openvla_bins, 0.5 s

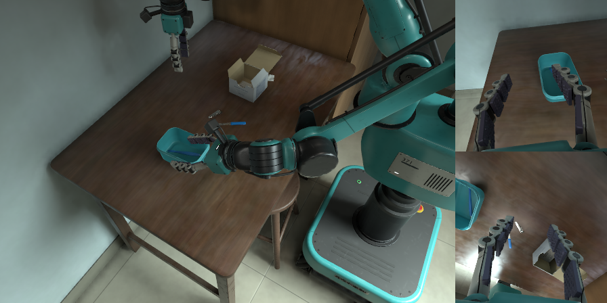R -140 -282 1013, 2 60 80, 19 -79 59, 62. L -108 2 862, -73 -4 68, 46 -76 45, 72. Camera 837, -3 -60 -80

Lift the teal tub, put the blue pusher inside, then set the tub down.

128 128 128 128 128 128 136 133 130 117 128 128 128 159
